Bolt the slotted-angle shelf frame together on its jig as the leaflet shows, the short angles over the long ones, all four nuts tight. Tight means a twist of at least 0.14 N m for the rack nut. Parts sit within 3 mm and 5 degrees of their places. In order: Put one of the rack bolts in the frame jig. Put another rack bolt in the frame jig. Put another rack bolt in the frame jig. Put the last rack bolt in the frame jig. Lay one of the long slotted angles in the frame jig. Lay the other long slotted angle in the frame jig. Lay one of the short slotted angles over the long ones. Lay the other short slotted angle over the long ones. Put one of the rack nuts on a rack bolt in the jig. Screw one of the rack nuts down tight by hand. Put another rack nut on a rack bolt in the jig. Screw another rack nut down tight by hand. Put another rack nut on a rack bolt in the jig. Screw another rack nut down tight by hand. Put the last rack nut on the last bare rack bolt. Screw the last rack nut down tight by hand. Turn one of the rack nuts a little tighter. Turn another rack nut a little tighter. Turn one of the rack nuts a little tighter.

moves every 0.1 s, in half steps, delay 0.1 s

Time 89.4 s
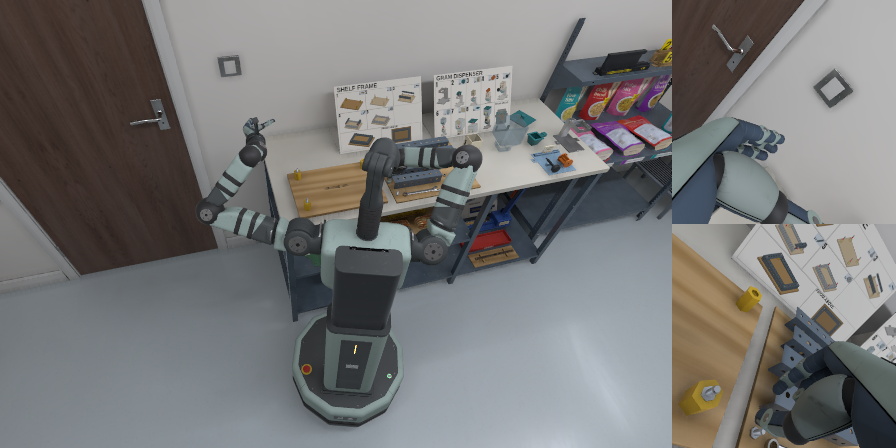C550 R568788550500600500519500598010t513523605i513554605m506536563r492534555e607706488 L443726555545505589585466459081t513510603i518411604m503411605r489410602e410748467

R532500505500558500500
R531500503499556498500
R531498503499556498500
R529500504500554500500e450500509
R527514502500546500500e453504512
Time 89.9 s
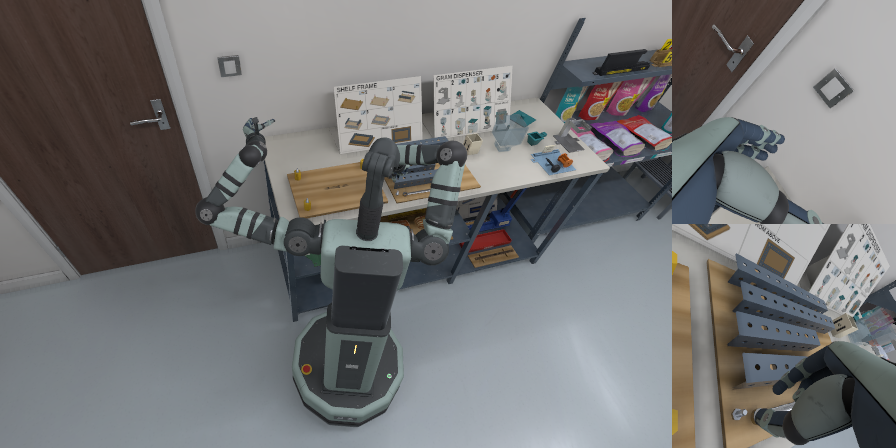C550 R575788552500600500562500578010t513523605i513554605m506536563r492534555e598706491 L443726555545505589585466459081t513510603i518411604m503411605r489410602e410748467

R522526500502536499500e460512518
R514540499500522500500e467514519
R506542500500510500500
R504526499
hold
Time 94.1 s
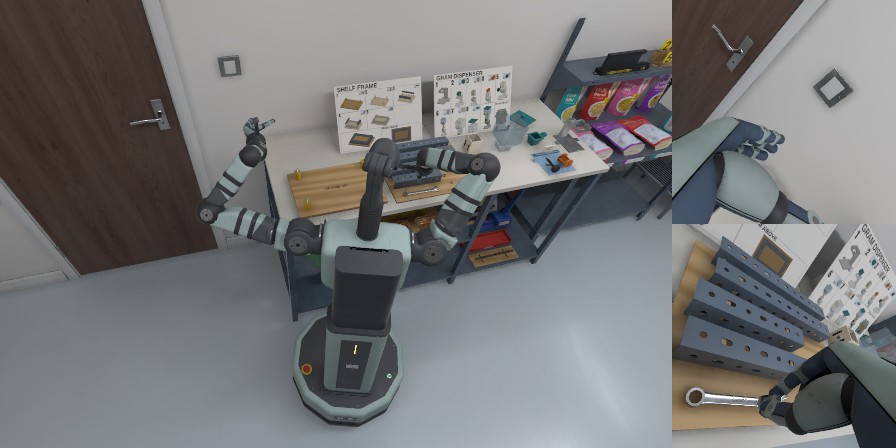C550 R599787549500600501533499594000t513531605i513547606m506537557r492535551e620705477 L444726555545505589585466459081t513510603i518411604m503411605r489410602e410748467

R560500489500448500500
R550500491500454500500
R538498494500466500500
R524498495499480498500
hold
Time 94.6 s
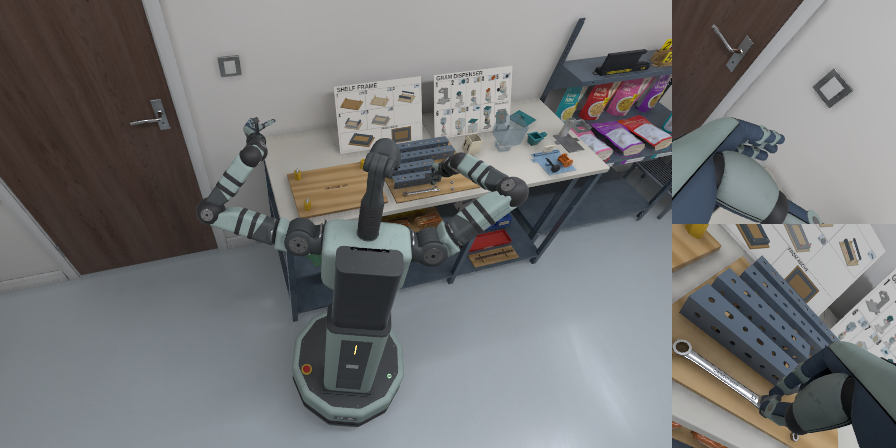C550 R613787547500600501494499600000t513531605i513547606m506537557r492535551e641716463 L444726555545505589585466459081t513510603i518411604m503411605r489410602e410748467

R501498497500498500500
hold
hold
B500499502
B501495510
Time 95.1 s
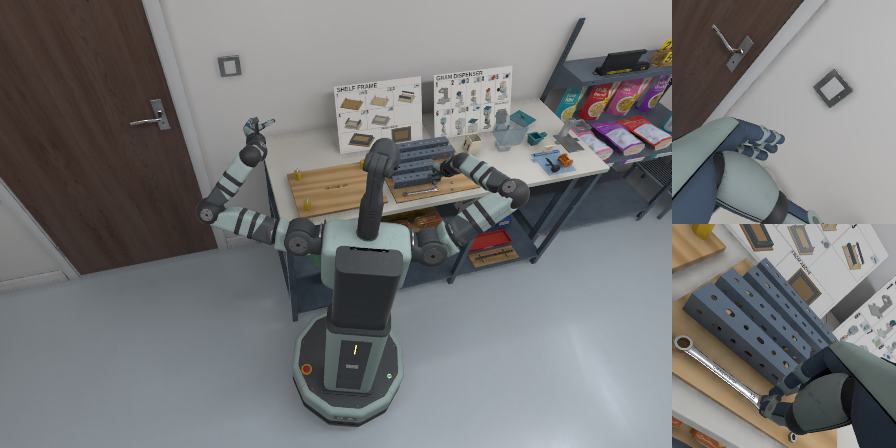C550 R613787547500600501492499600000t513531605i513547606m506537557r492535551e643717462 L444726555545505589585466459081t513510603i518411604m503411605r489410602e410748467

B501490521
B502485531
B503481541
B503477550
B504473559
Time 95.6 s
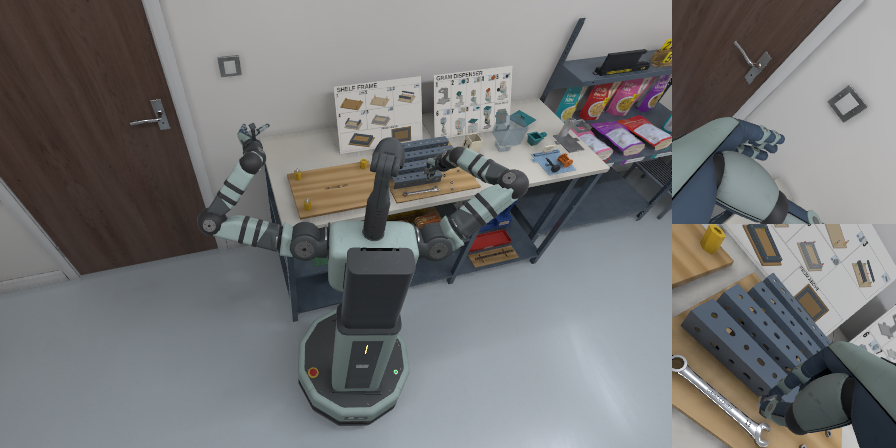C550 R608787556500600501482499598000t513531605i513547606m506537557r492535551e646717472 L438726545536505593588466468081t513510603i518411604m503411605r489410602e413748456

B505469567
B506467572
B506465576
B506464578
B506463580
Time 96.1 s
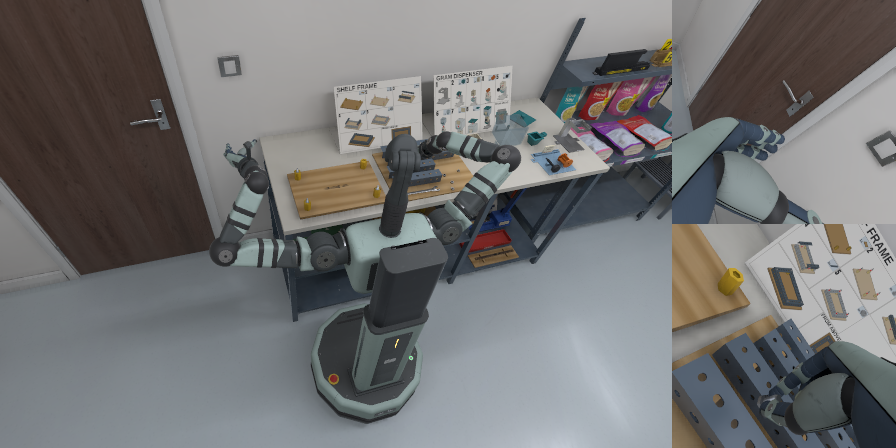C550 R588787575500600501454500589000t513531605i513547606m506537557r492535551e648717508 L429726517507505600594466495081t513510603i518411604m503411605r489410602e432748422

B506463581
B506464578
B506466573
Rt499504498 B506468569
B505471564
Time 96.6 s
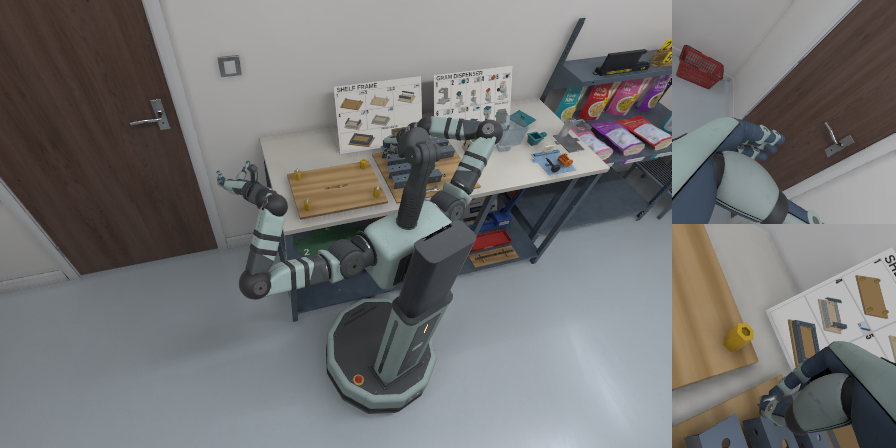C550 R567787587500600501433500574000t513531605i513547606m506537557r492535551e643717535 L428726490481505598592466519081t513510603i518411604m503411605r489410602e453748401

B504475555
B503478547
B502483537
B502488527
B501493516
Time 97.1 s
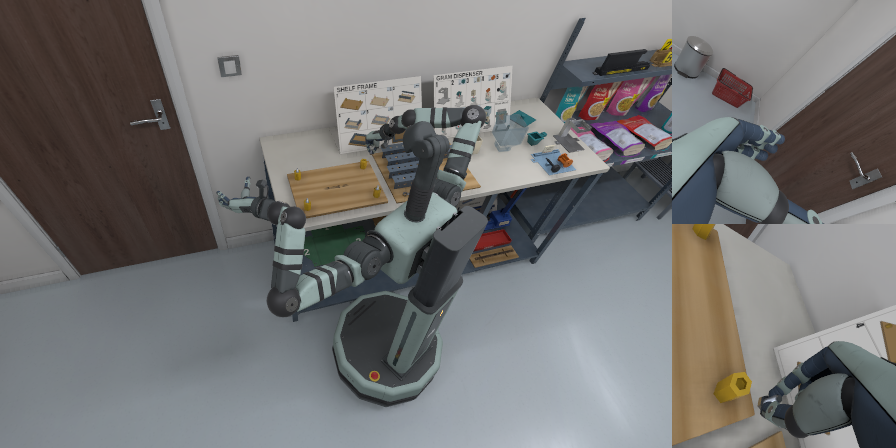C550 R550787592500600501421500561000t512531604i513547606m506537557r492535551e634717556 L431726471464505593587466535081t513510603i518411604m503411605r489410602e473748387

hold
hold
Rt501505499
hold
hold
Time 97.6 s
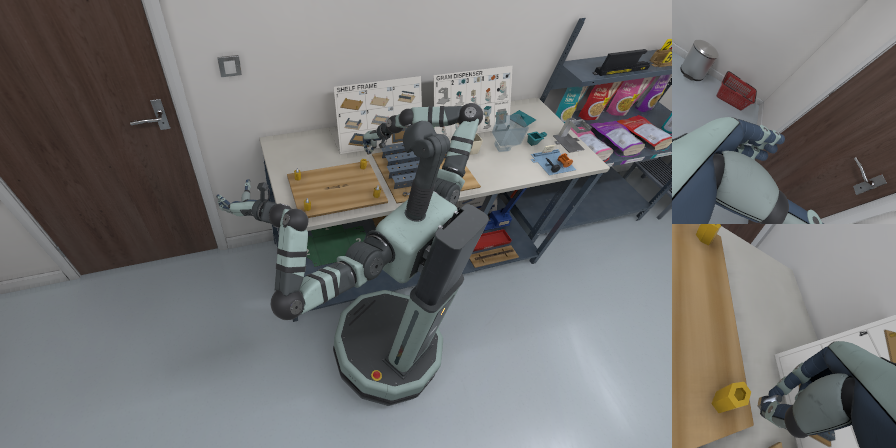C550 R548787592500600501420500559000t512531604i513547606m506537557r492535551e632717559 L431726469462505592586466537081t513510603i518411604m503411605r489410602e476748386

R495512497500498500500
R488522493
R485530494500496500500
R485532494
R491532495
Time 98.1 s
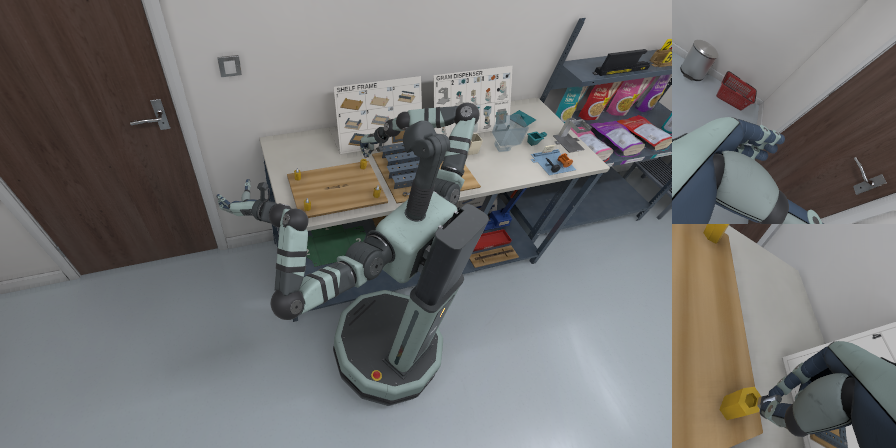C550 R545793591500600501418500558000t512531604i513547606m506537557r492535551e628718561 L431726469462505592586466537081t513510603i518411604m503411605r489410602e476748386

R497526496
R501514498
hold
hold
R503486499500498500500
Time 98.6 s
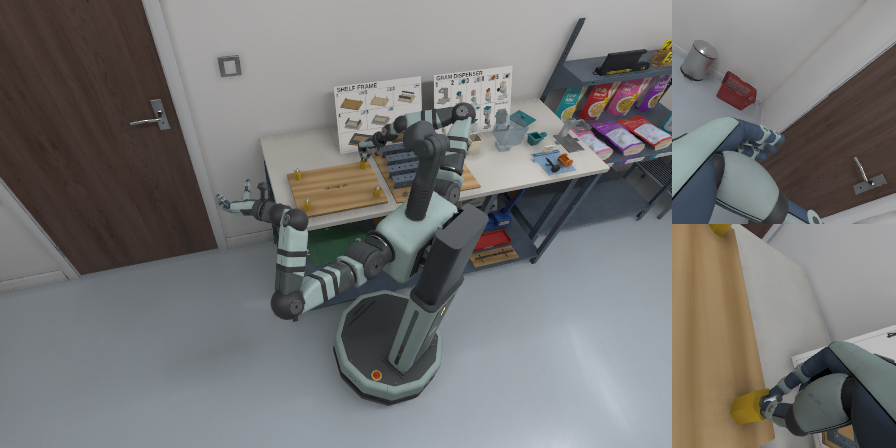C550 R544797591500600501418500558000t512531604i513548606m506537557r492535551e627719563 L431726469462505592586466537081t513510603i518411604m503411605r489410602e476748386

R503476499
R503480499
hold
hold
R502498501
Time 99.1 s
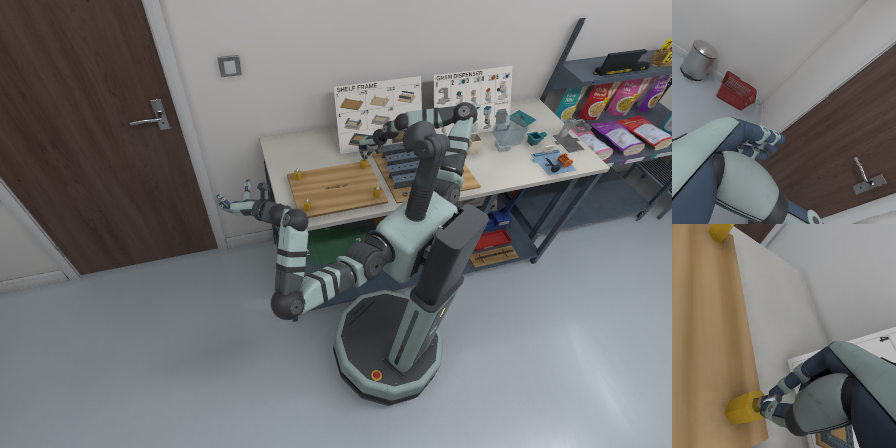C550 R545794591500600501418500557000t513531604i513548606m506537557r492535551e628718561 L431726469462505592586466537081t513510603i518411604m503411605r489410602e476748386

R500500500
R501510498
R501522498500498500500
R502518501
hold
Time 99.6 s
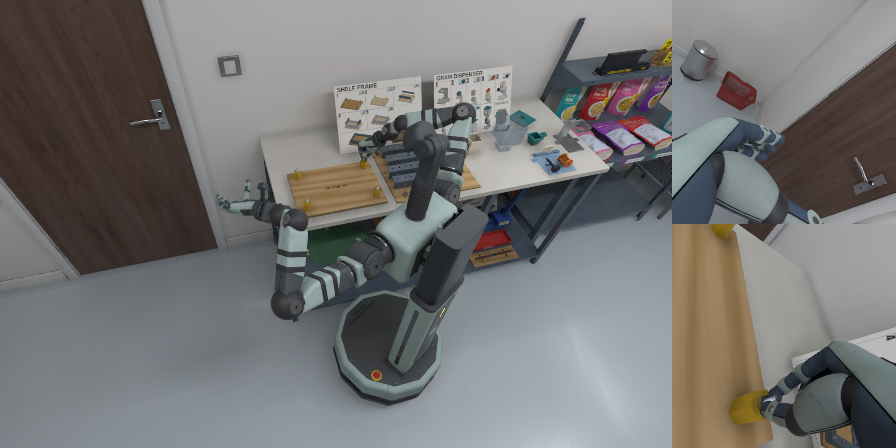C550 R544797591500600501417500556000t512531604i513548606m506537557r492535551e627719562 L431726469462505592586466537081t513510603i518411604m503411605r489410602e476748386

hold
hold
hold
hold
R501500498t502504499
hold
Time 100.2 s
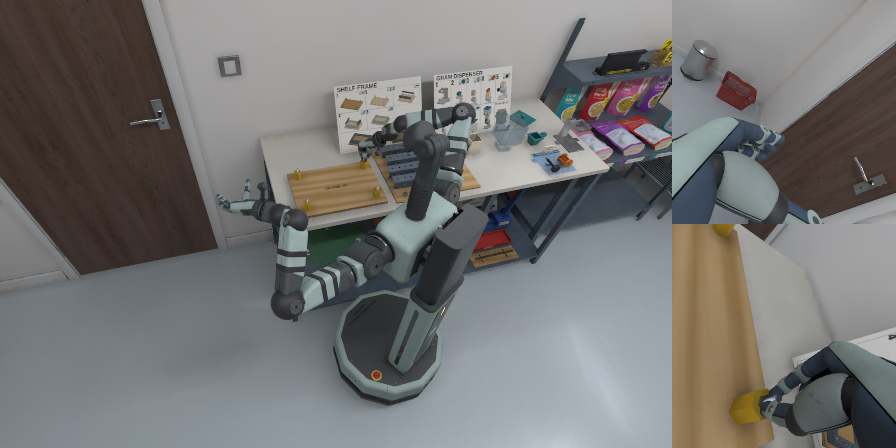C550 R544797591500600501417500556000t513531604i513548606m506537557r492535551e627719563 L431726469462505592586466537081t513510603i518411604m503411605r489410602e476748386

R501498498
R501498498
hold
Rt500503499i500496499
Rt500501500i500499500
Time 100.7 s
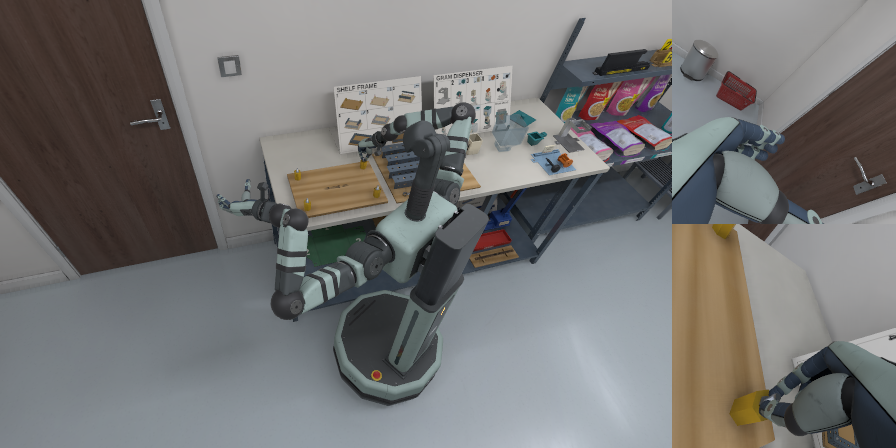C550 R544797591500600501417500556000t514531604i513547606m506537557r492535551e627719563 L431726469462505592586466537081t513510603i518411604m503411605r489410602e476748386

Rt500499500i500501500
hold
Rt500499500i500501500
Rt500499500i500501500
Rt500497500i499503500
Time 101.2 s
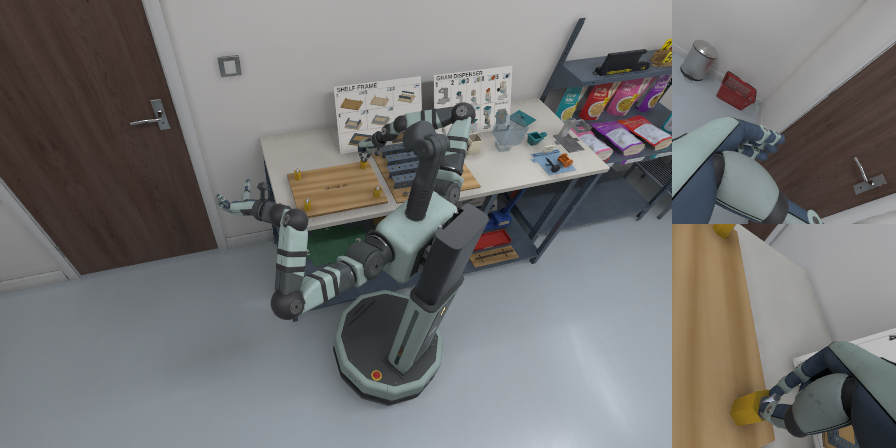C550 R544797591500600501417500556001t513529605i513549606m506537557r492535551e627719563 L431726469462505592586466537081t513510603i518411604m503411605r489410602e476748386

Rt500494500i499506500m500500502r500500501
Rt500495500r500499503
Rr500499504
Rm500500502
hold
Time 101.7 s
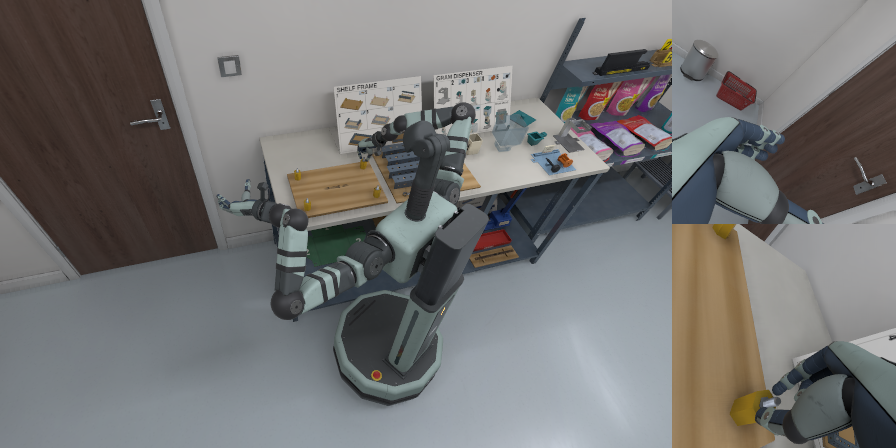C550 R544797591500600501417500556009t513524605i512554606m506537559r492534554e627719563 L431726469462505592586466537081t513510603i518411604m503411605r489410602e476748386

Ri500500499m500500502
Rm500500502
Rt499500500
hold
Rr500500501
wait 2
R503478499
R504456500
R513444505498502499500
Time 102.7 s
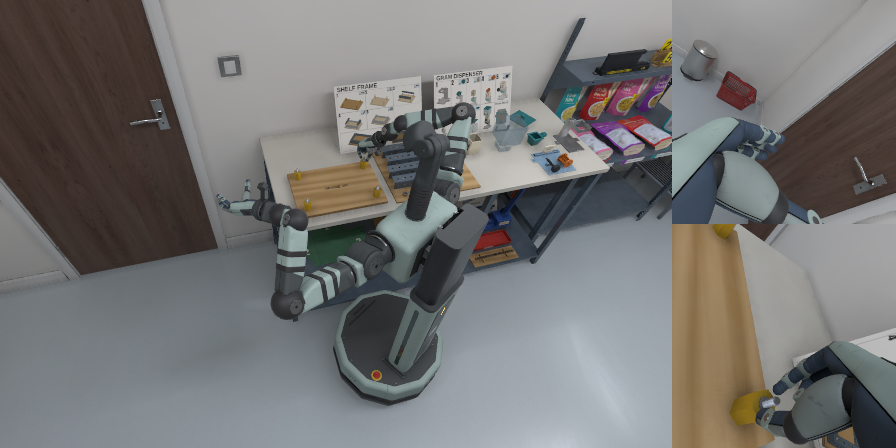C550 R544795591500600500417500556009t512524605i513554605m506536562r492534556e627719562 L431726469462505592586466537081t513510603i518411604m503411605r489410602e476748386

R527446514494508495500
R547462531488516489500
R567484544483522484500
R584498555481528481500e503500499
R592500562480532478500e494500503
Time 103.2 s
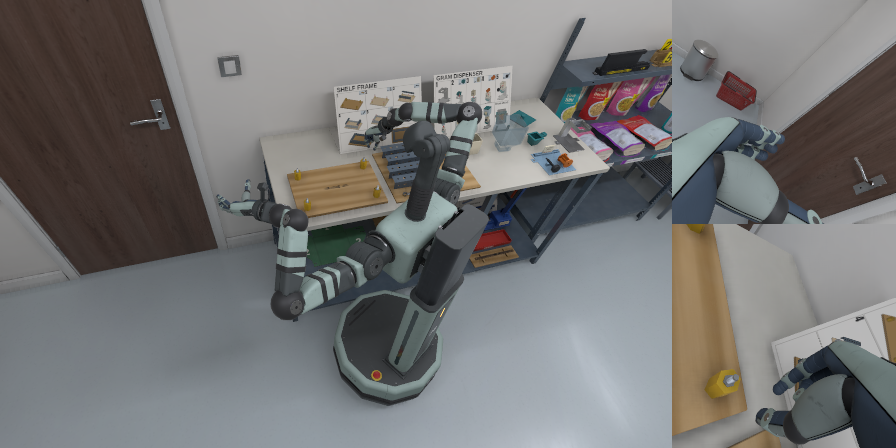C550 R554785597507599492424510564009t512524605i513554605m506536562r492534556e630715558 L431726469462505592586466537081t513510603i518411604m503411605r489410602e476748386

R596500562475532478500
R598500563474532480500
R599502566474532482500
R599502566474532482500
R596502562474532484500
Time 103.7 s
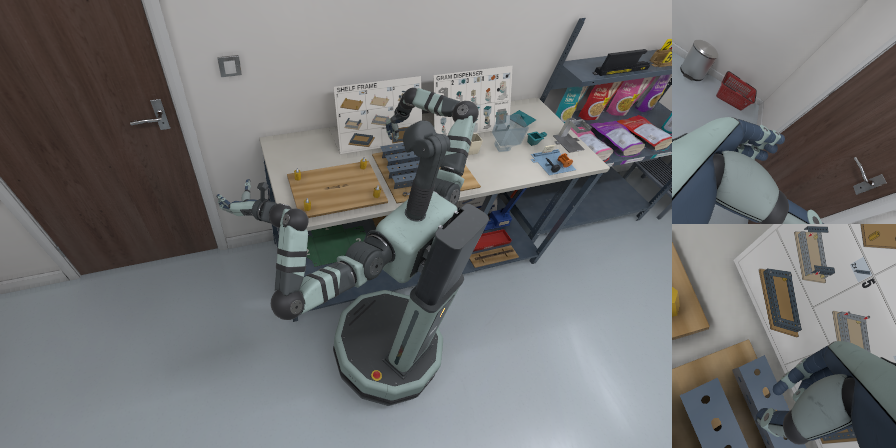C550 R580785613518592466450539577009t512524605i513554605m506536562r492534556e626715559 L431726469462505592586466537081t513510603i518411604m503411605r489410602e476748386

R594502561473532486500
R581506552476528490500
R564512542484520492500
R541524526489512494500
R522534509495506497500
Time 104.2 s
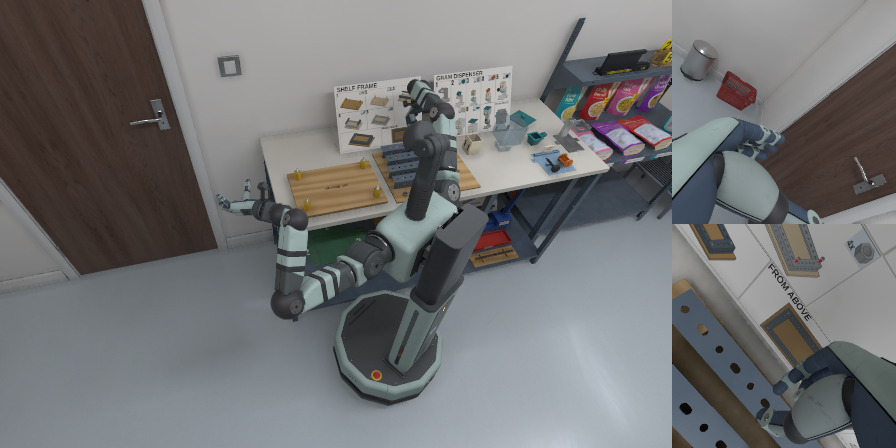C550 R602786627516580442476561576009t512524605i513554605m506536562r492534556e608724569 L431726470462505592586466537081t513510603i518411604m503411605r489410602e476748386

R511524501
hold
hold
hold
hold
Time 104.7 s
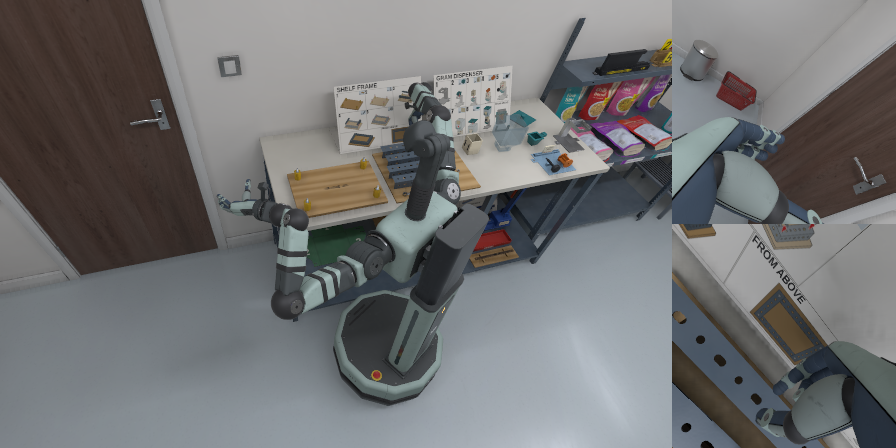C550 R605791629515578439479563575009t512524605i513554605m506536562r492534556e608728571 L432726469462505592586466537081t513510603i518411604m503411605r489410602e476748386

hold
Rt500499500i500502501m499500501
Rt500492501i500510502m499501509r500499504
Rt500480502i501519502m498508527r499501521
Rt500471500i503528499m498532540r498523542
R501500498t501473497i503523498m498550533r498546543
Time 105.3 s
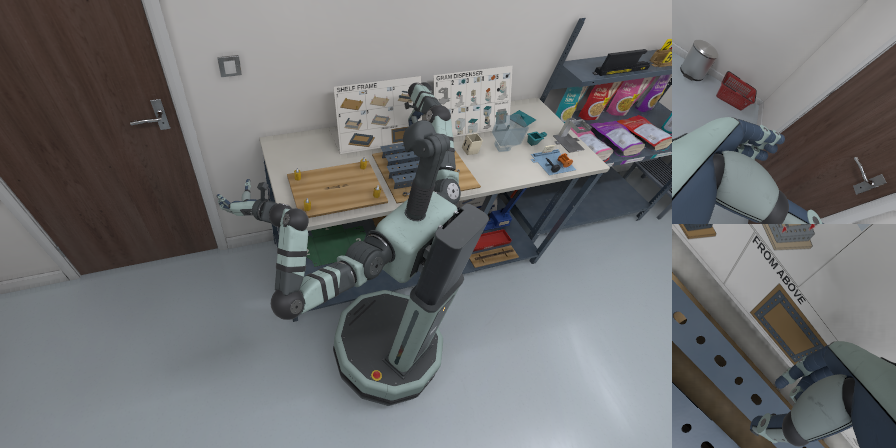C550 R605791629515578439479563575029t512512607i513568607m505538580r491532568e608728571 L432726469462505592586466537081t513510603i518411604m503411605r489410602e476748386

Ri504517497m500546517r499554525
Rm501527503r500533507
Rt500497499i502503499m501510499r500515498
Rr500507499
R501502498t499506501i500496501m500496500r500499499
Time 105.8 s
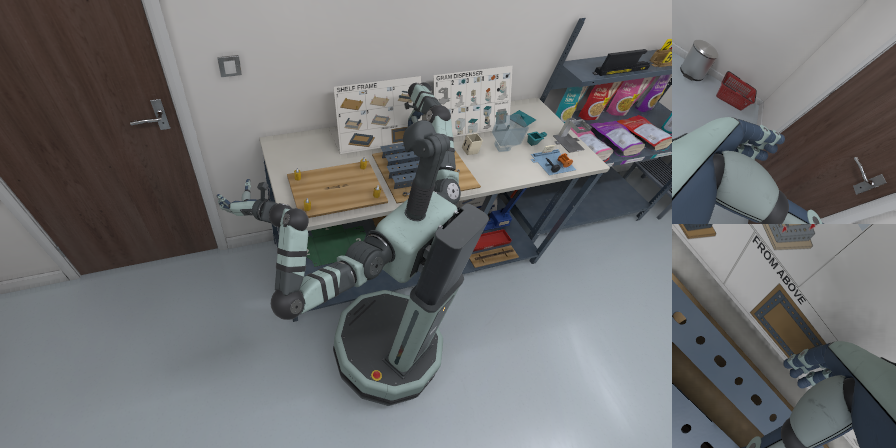C550 R605791629515578439479563575081t513490603i517589604m504589605r490585603e608728571 L432726469462505592586466537081t513510603i518411604m503411605r489410602e476748386

R501506498t500510501i500493501m500492500r500494499
R501512498t500513501i500490501m500489500r500489500
R503516499t500513500i500490500m500489500r500490500
R503518499t500512500i500490500m500489500r500489500
R503522499t500506500i500489500m500489500r500489500
